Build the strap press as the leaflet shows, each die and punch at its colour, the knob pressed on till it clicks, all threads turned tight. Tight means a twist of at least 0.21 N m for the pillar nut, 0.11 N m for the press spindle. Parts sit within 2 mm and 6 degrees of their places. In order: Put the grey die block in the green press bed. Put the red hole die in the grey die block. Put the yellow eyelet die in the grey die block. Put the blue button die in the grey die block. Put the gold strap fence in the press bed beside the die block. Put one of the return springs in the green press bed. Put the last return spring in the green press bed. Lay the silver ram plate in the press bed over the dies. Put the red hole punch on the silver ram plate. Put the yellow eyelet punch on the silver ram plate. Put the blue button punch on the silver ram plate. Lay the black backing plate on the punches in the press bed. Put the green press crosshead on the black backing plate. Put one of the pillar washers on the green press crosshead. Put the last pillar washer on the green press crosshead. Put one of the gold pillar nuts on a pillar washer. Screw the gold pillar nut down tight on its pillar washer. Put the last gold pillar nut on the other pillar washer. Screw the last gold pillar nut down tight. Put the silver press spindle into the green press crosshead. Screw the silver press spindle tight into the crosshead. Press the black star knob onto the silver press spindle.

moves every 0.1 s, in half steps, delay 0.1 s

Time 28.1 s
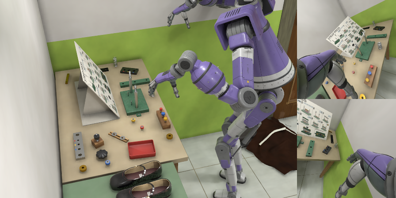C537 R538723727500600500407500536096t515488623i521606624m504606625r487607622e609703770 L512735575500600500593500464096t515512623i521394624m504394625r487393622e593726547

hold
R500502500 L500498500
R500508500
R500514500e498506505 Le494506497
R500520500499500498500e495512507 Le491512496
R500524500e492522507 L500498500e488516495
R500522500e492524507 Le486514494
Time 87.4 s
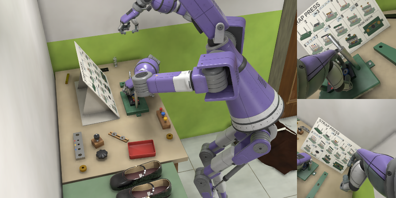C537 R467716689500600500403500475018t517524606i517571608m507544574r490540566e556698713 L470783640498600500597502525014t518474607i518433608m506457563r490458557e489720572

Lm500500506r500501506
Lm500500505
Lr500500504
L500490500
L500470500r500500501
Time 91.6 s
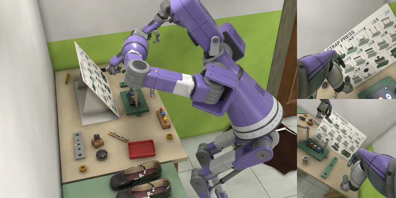C537 R496736696499600500403499475018t517524606i517571608m507544574r490540566e579727720 L454734614499600500597501525020t517478606i517429607m506457574r490460566e484690543

L445474414
L444490412499500498500
L446506416
L447530419
L454550427
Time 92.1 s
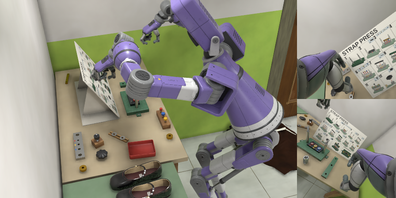C537 R496736696500600500403500475018t517524606i517571608m507544574r490540566e579728720 L439731592500600500597500525020t517478606i517429607m506457574r490460566e487694525

L464574442500500500500
L474586460
L485582476
L493568488
L498548496
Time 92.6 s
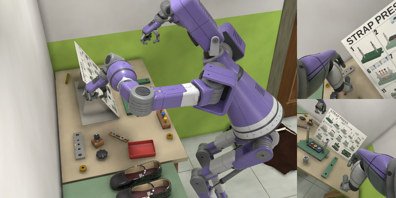C537 R496736696500600500403500475018t517524606i517571608m507544574r490540566e579728720 L431750580500600500597500524020t517478606i517429607m506457574r490460566e488705517

L499530498
L500514500
hold
hold
hold
B501497506
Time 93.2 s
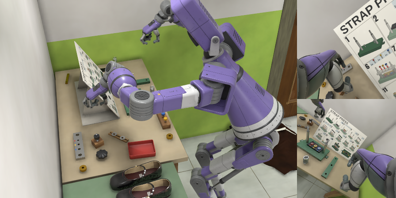C537 R496736696500600500403500475018t517524606i517571608m507544574r490540566e579728720 L431756580500600500597500525020t517478606i517429607m506457574r490460566e488707517

B503492517
B505487529
B508482540
B510478550
B512474559
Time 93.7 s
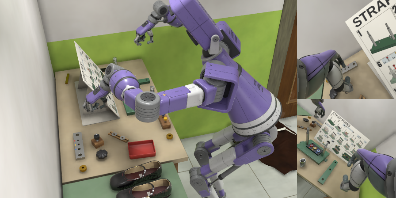C537 R483736692500600500407500464018t517524606i517571608m507544574r490540566e563728725 L433756569500600500593500536020t517478606i517429607m506457574r490460566e496707513

B514470567
B515468574
B516466578
B517465580
B517466578
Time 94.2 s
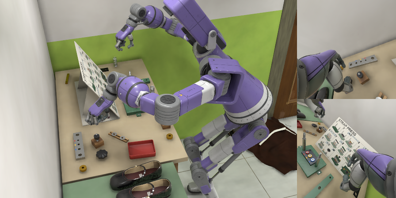C537 R455736678500600500420500440018t517524606i517571608m507544574r490540566e523728731 L440756545500600500580500560020t517478606i517429607m506457574r490460566e517707509

B516468575
B515469572
B513471567
B512474561
B510478551
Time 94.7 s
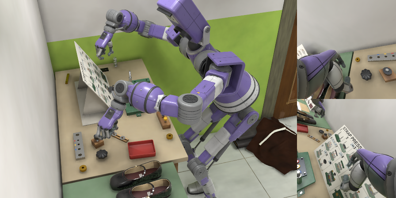C537 R435736659500600500436500423018t517524606i517571608m507544574r490540566e491728727 L452756527500600500564500577020t517478606i517429607m506457574r490460566e533707509

B508481542
B506486531
B504492519
hold
hold
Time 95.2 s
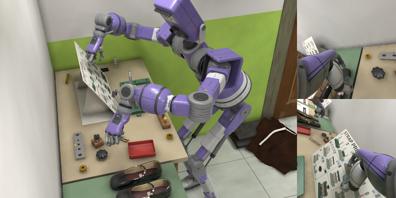C537 R426736648500600500446500416018t517524606i517571608m507544574r490540566e471728721 L459756518500600500554500584020t517478606i517429607m506457574r490460566e544707512

hold
hold
hold
hold
hold
R498490501
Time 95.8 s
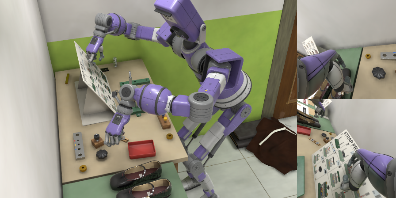C537 R427736648500600500446500416018t517524606i517571608m507544574r490540566e471728722 L459756518500600500554500584020t517478606i517429607m506457574r490460566e543707511

R497482504
R499486503500502500500
hold
hold
hold
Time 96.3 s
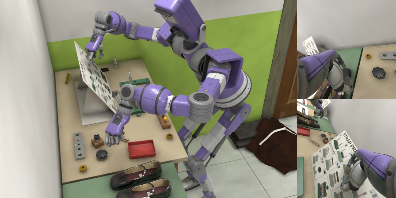C537 R426733648500600500445500416018t517524606i517571608m507544574r490540566e471727721 L459756518500600500554500584020t517478606i517429607m506457574r490460566e543707512

Rt500499501i499501502
Rt500494509i498508511
Rt502482517i498521517
Rt500471516i499528513
Rt499471508i500522505
Rt497482501
Ri500506499
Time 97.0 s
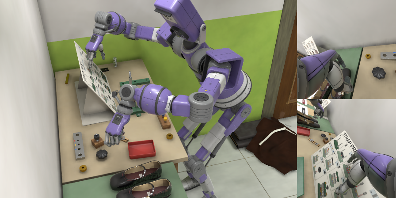C537 R426733648500600500445500416068t516490624i515602624m507544574r490540566e471727721 L459756518500600500554500584020t517478606i517429607m506457574r490460566e543707512

Rt498497499
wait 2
Rt500499500
R500484500t500509502i500495502
R499456498i500490502
R498438501i500496501
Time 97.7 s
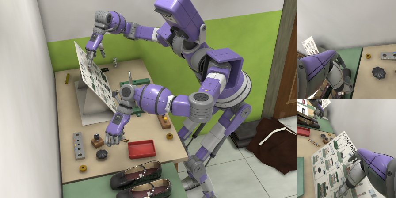C537 R426729648500600500445500416063t515495625i515601625m507544574r490540566e469726719 L459756519500600500554500584020t517478606i517429607m506457574r490460566e543707512

R497438504t500501500i500498500
R486452517498504496500t500503500i500496500
R465462537496512493500
R440470544494518489500i500495500
R413472538492524489500t500503500i500496500
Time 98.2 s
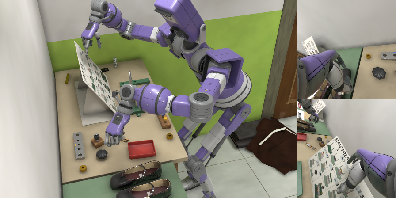C537 R419716654505600496439500421054t515499625i515593626m507544574r490540566e464722714 L459756519500600500554500584020t517478606i517429607m506457574r490460566e543707512

R397478524490526490500
R391484513490526490500
R391496509490528490500t500498500
R389510510489530492500t500504500i500494500m500500499r500500499
R393528517489534492500t500500499i500499500m500500501r500500501
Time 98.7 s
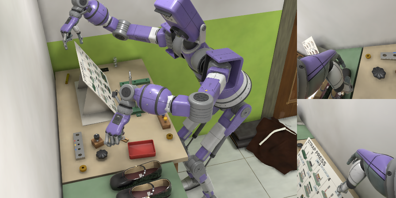C537 R391713659514598483421500438051t515501625i515589626m507544574r490540566e456714699 L459756518500600500554500584020t517478606i517429607m506457574r490460566e543707512

R406548528490534494500t500502500i500501500m500500501
R421566543488534495500r500500501
R442578556489534497500t500501500
R461586567490532499500
R475588572490528499500
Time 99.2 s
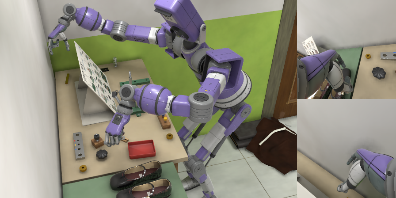C537 R373730670512594469407500463048t515504625i515590626m507544575r490540567e455717698 L459756518500600500554500584020t517478606i517429607m506457574r490460566e543707512

R490588574492524498500
R500584572495522498500
R508586573496520500500e540546562
R513586575496518500500
R515582569496514500500
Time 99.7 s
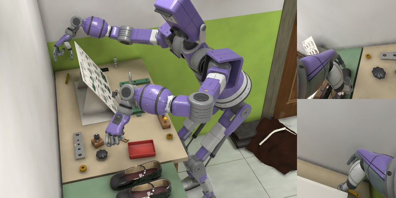C537 R373753689507592462402500482048t515504625i515590626m507544575r490540567e465729712 L459756518500600500554500584020t517478606i517429607m506457574r490460566e543707511

R515572558496512500500
R511566537497508499500
R507570517
R502568504
R500562500
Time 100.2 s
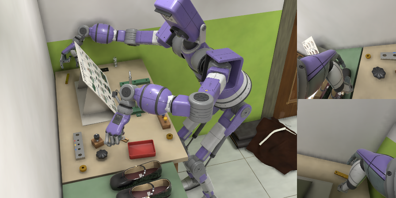C537 R376770698505591459401500488048t515504625i515590626m507544575r490540567e470735717 L459756518500600500554500584020t517478606i517429607m506457574r490460566e543707511

R500542500
hold
R500504500
R500500500
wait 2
R487504498500502500500t500505500i500496500
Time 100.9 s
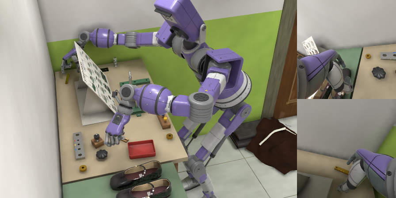C537 R376778698505591460401500488048t515504625i515590626m507544575r490540567e471739716 L459756518500600500554500584020t517478606i517429607m506457574r490460566e543707512

R475512495500504500500t500510500i500490500
R469522494500504500500t500511500i500489500
R475530495500504500500t500510500i500489500
R485528497t500509500i500488500
R493522499t500509500i500489500
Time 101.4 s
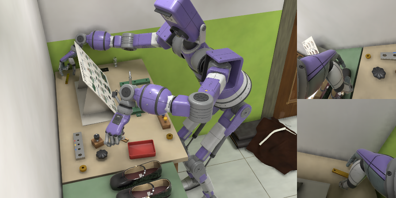C537 R370783697504591459400500491030t515516625i515577626m507544575r490540567e464738707 L459756518500600500554500584020t517478606i517429607m506457574r490460566e543707512

R497518499t500509500i500494500
R498518501t500501499i500495499m500500499r500500499
R500518500t501510498i502486497m500500498r500500498
R500514500t500503500i500494500m499500500r501500500
R500508500m500500501
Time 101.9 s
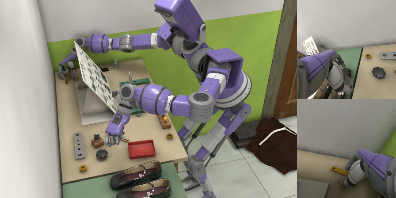C537 R369787697504591459400500491012t516526624i516562624m507544573r490540565e463739705 L459756518500600500554500584020t517478606i517429607m506457574r490460566e543707512

Rt499501501i499506501m500500501r500500501
Rt498503500
Rt498504500
Rt498505500
Rt499506500
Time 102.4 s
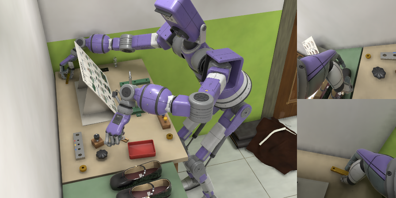C537 R369787697504591459400500491011t517529625i515566625m506544574r490540566e463738705 L459756518500600500554500584020t517478606i517429607m506457574r490460566e543707512

hold
Rt499507499
Rt498508499
hold
Rt498506499
Rt499507498i501495499
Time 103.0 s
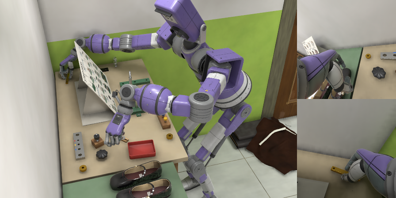C537 R369787697504591459400500491006t517534625i515566625m506544574r490540566e463738705 L459756518500600500554500584020t517478606i517429607m506457574r490460566e543707512

Rt500517493i502484495m500500497r500500497
R497504499t501526489i504475491
R499498498t501525489i504477491m500500497r500500497
Rm500500497r500500497
Rt501516494i501484494m500500497
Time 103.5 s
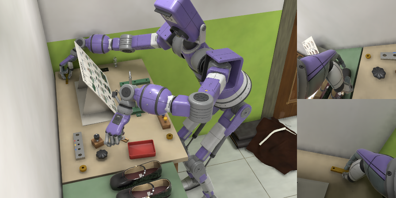C537 R369787696504591459400500491000t515540623i521562625m506544571r490540563e463739705 L459756518500600500554500584020t517478606i517429607m506457574r490460566e543707512

Rt502507498i496491497m500500497r500500497
Rt505507498m500500497r500500497
Rm500500497
Ri500491497m500500497r500501497
Rt501508497i500492498
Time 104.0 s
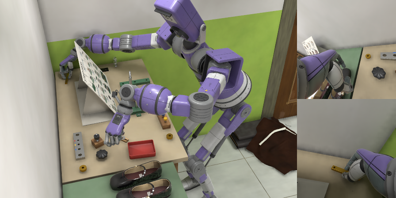C537 R369787697504591459400500491000t517538624i516562625m507544566r490541558e463739705 L459756518500600500554500584020t517478606i517429607m506457574r490460566e543707512

R500496500t500503499i501497499m500500501r500500501
Rt499499500i501501500
R501496502t499499500i501501500
Rt499498500i500502500
R500500500t500497500i500502500
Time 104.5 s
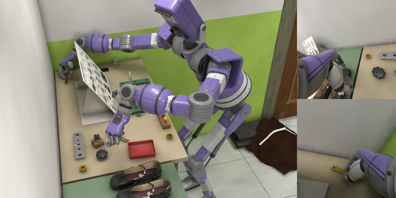C537 R369786697504591459400500491002t517537624i516564625m507544567r490541559e464739706 L459756518500600500554500584020t517478606i517429607m506457574r490460566e543707512

Rt500492500i500506500m500500502r500500501
Rt499486500i499510500m500500504r500499504
Rt499487500m500500505r500500505
Ri499504500m500500505r500500505
Ri499500500
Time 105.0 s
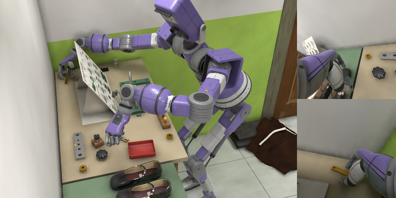C537 R369786697504591459400500491022t516522624i515574625m507544572r490540564e463739706 L459756518500600500554500584020t517478606i517429607m506457574r490460566e543707512

Rr500500502
Rm500500501
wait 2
R498504501500502500500t499502500i500497500
R496506500t500504500i501496500
R495508498500502500500t500501500i501499500
R495508498t500503500i501498500
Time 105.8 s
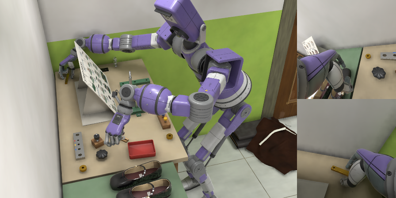C537 R368787697503591459400500492020t515522624i515571625m507544574r490540566e463738704 L459756518500600500554500584020t517478606i517429607m506457574r490460566e543707512

Rt500510498i501491498m500500498r500500498
Rt501518496i502483496m500500497r500500497
Rt501520495i502483496m500500497r500500497
Rt500511497i501492498m500500497r500500497
Rt500511498i501492498m500500497r500500497
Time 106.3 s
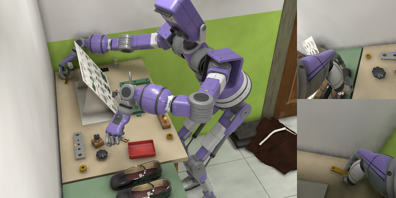C537 R368788697503591459400500493002t517534622i517559623m507544571r490540563e462738703 L459756518500600500554500584020t517478606i517429607m506457574r490460566e543707512

Rm500500497
Rt500512497i501489497m500500497r500500497
Rt500514496i501487496m500500497
Rm500500497r500501497
Rt500515495i502487495m500500497
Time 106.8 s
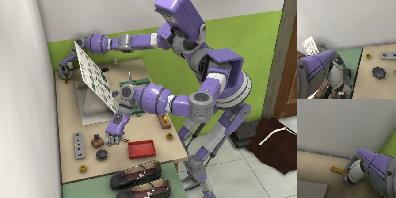C537 R368787697503591459400500493001t517535623i516558623m507544566r490540559e462738704 L459756518500600500554500584020t517478606i517429607m506457574r490460566e543707512

Ri502486495r500501498
Rt500516495m500501498r500501499
hold
hold
Rr500501499
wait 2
Rt500508498i501493498
Rt500499500i500499500r500499501
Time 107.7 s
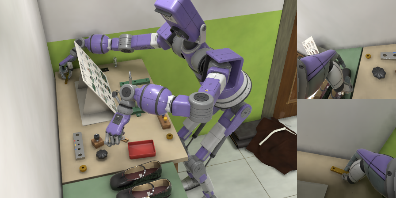C537 R368787697503591459400500493002t517535623i516558624m507545563r490543556e462738704 L459756518500600500554500584020t517478606i517429607m506457574r490460566e543707512

Ri500501500
Rt500498500i500501500
Rt500498500i500502500
Rt500497500i500503500
Rt499495500i500505500
Rt499494500i500505500
Rt499494501i500505501
Rt499495501i499504501
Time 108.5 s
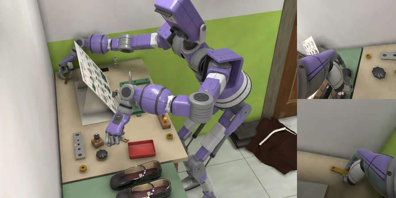C537 R368787697503591459400500493009t517531623i516563624m507545563r490542557e462738704 L459756518500600500554500584020t517478606i517429607m506457574r490460566e543707512

Rt499495501
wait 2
Rt499497501
R500508500
R500512500
R502514499t498498501
Rt498499501
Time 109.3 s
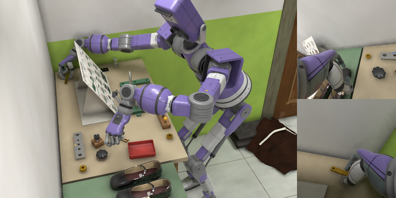C537 R368787697503591459400500493012t517528623i516565624m507545563r490542557e462737703 L459756518500600500554500584020t517478606i517429607m506457574r490460566e543707512

hold
Ri500501500
Rt497498500
hold
Rt497499500i500500501
Rt497501501i499500501m499499511r500498510
Rt497502501
Ri500499501
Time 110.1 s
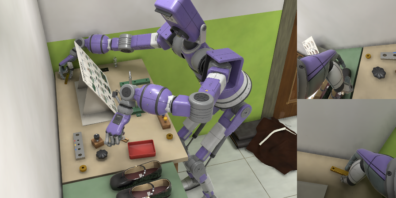C537 R368787697502591459400500493011t517528624i515565625m506543568r490540561e462737703 L459756518500600500554500584020t517478606i517429607m506457574r490460566e543707512

Rt498504500i500498501
Rt498505500i500497501
Ri500496500
R502516499t498506500i500494500
Rt498506500i500494500
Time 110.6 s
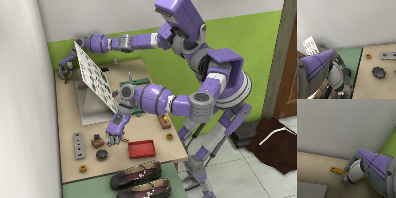C537 R368787697502591459400499493007t517531625i516563626m506544574r490540566e462737703 L459756518500600500554500584020t517478606i517429607m506457574r490460566e543707512

Rt498507499i501493499
Rt498502499i501491499
Rt498502499i501493499
Rt499510497i501489497m500500499r500500499
Rt500519494i502483493m500500497r500500497
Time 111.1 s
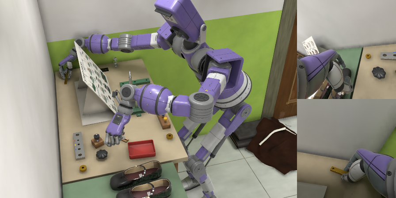C537 R367787697502591459400499493003t517533625i516559627m506544574r490540566e462737703 L459756518500600500554500584020t517478606i517429607m506457574r490460566e543707512

Rt501524491i504478490
Rm500500497r500500497
R504516498501500497500t501522492m500500497r500500497
Ri499477490m500500497r500500497
Rt501520493m500500497r500500497
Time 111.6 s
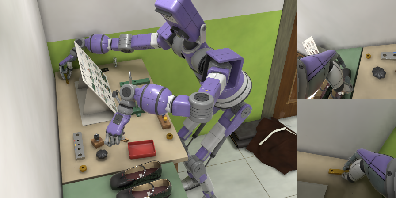C537 R368787697502591459400499493000t517537624i522559627m506544569r490540561e462737703 L459756518500600500554500584020t517478606i517429607m506457574r490460566e543707512

hold
Rt502520493m501500497r500501497
hold
Rt503520493i498476490m500500497r500501498
hold
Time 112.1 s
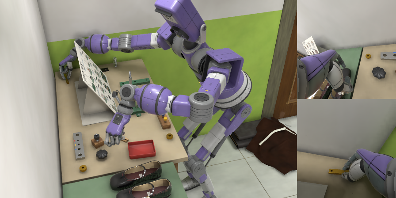C537 R368787697502591459400500493000t517537624i520559627m507544565r490541558e462737703 L459756518500600500554500584020t517478606i517429607m506457574r490460566e543707512

Rm500501498r500501499
Rt504521492i503478491r500501499
R504512503
R504506503
R504498503
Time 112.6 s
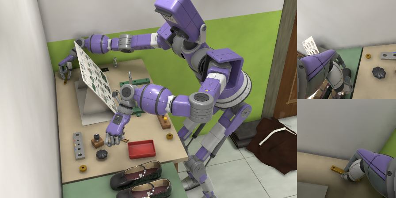C537 R367787696502591459400499493001t519535625i516558626m507545563r490542556e462738704 L459756518500600500554500584020t517478606i517429607m506457574r490460566e543707511

R503490501
R500482500t501519493i503482493r500501499
R500480500t500513496i502488496
R500484500t500511497i502490497
R501492502t500512496i502488496
